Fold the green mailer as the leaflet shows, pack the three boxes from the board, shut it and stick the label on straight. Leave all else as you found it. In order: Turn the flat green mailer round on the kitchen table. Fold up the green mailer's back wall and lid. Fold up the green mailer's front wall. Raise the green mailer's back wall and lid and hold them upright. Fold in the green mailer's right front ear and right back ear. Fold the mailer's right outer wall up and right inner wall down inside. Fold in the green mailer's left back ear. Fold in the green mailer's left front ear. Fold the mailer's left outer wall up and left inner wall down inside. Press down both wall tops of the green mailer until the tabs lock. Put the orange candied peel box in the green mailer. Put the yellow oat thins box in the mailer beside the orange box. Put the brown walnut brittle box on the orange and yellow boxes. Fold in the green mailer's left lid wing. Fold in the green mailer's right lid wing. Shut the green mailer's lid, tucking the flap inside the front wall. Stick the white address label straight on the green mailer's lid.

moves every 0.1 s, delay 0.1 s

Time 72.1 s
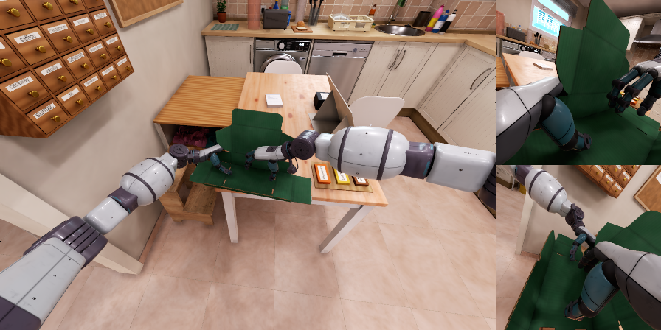C548 R519648378483598507417482552089t522505654i530614655m506614655e638564296 L484661400577560476454525415070t524487653i530397654m505396655e393617289 E504548

R527483498500514511500t500499500i500499500m500501500 Lt483513498
R526483498501514511500t500507500i500494500m500498500
R526483499501514511500t500499500i500499500m500499500 Lt483513498
R525484498500514511500t500502500i500498500m500499500 Lt483513497
R525485498500514511500t500498500m500498500 Lt482514497
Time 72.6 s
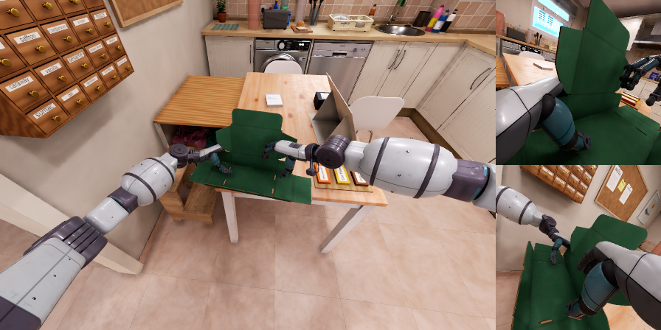C548 R532637378466593515439466571080t522509654i530609655m506610654e652568278 L484660400577560476454525415071t523487654i530397655m505396655e393617289 E504548

R523490496499514511500 Li500500499
R521497493497513511500 Lt492507499m500501500
R519503491496513511500 Lt497499500i500503500m500502500
R517507489495513511500 Lt498494500i500506500m500504499
R516510487494512511500 Lt497497500i500505500m500502499
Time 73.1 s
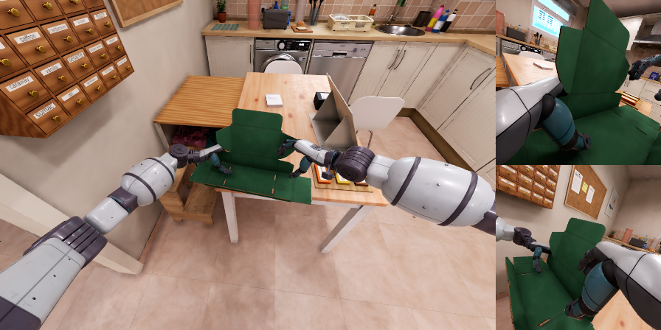C548 R544633374452585521467460585080t522508654i530609655m506608655e658580258 L484661400576560476454525415068t525485653i530396655m505397655e393617288 E504548

R516510487494512512500 Lt496497500i500506500m500503500
R517510487494513512500 Lt495500500i500505500
R517511487494513511500 Lt495501500i500504500
R516510487495512511500 Lt494502500i500503500
R515510487495512511500 Lm500499500
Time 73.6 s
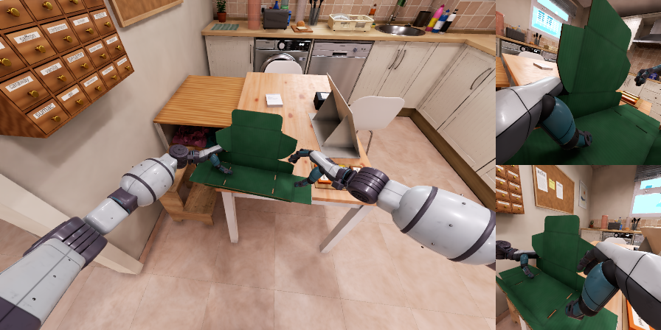C548 R552638367440576525496466594080t522508654i530609655m506608655e659592239 L484661400576560477454526415064t527483653i530397655m505400654e393617288 E504548

R514511486494512511500 Lt494503500i500502500
R513513486493512511500
R510518487493512511500
R504524487492511512500e486525473
R498530486491509512500 Lt494503500
